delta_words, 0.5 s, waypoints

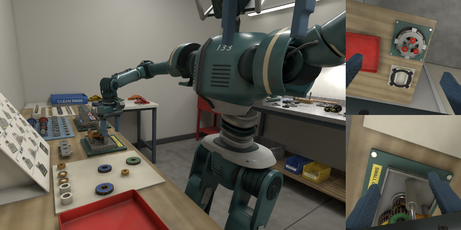R -271 288 877, 0 100 0, -47 0 -88, 68. L 126 -54 325, 0 100 0, 51 0 -86, 110. Base. Camera 379, 1 23 97, 100 -3 0

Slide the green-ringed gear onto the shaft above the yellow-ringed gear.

R right 122 down 45 near 116 ccw 2 B500500500
